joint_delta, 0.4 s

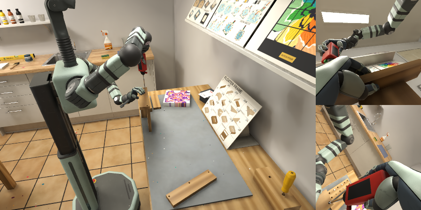R joints 125 22 84 93 45 -39 -84, 427 61 413, 2 9 -100, -6 99 9, 30, tips -10 17 100, 19 55 104, 5 64 105, -12 62 102. L joints 44 39 76 108 -60 -28 -126, 391 -20 232, 44 -90 -3, -4 1 -100, 12, tips 12 -27 104, 16 -51 105, 2 -52 105, -11 -52 102. Torso joints 834. Base. Camera 154 -1069 816, 26 81 -53, 94 -35 -7

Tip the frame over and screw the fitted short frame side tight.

R483502492510497512499485t527549475i498477489m498480493r503492499 L502499502500502503502488t504468484i501520491m501510495r501504499 T499 B500500500
